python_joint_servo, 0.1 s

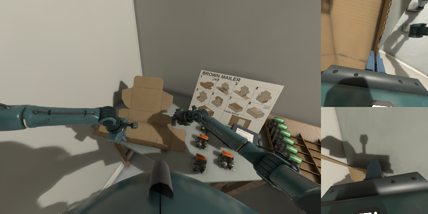R joints 36 28 -49 81 -119 42 -131, 574 -77 28, 47 59 -66, -15 -68 -72, 0. L joints 84 49 -111 114 68 -64 -30, 413 189 54, 14 -4 -99, -97 21 -14, 3. Torso joints 428. Base. Head 0 43. Camera 112 0 561, 73 0 -68, 0 -100 0
right.servo_j([0.625, 0.495, -0.854, 1.421, -2.078, 0.742, -2.291])
right.gripper.move(0.000)
left.servo_j([1.473, 0.850, -1.942, 1.992, 1.187, -1.111, -0.531])
left.gripper.move(0.003)
torso.move(0.428)
base.move(0.000, 0.000, 0.000)
head.move(-0.001, 0.750)

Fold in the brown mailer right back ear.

right.servo_j([0.571, 0.517, -0.855, 1.519, -2.107, 0.749, -2.235])
left.servo_j([1.468, 0.841, -1.946, 1.981, 1.189, -1.107, -0.547])
left.gripper.move(0.000)
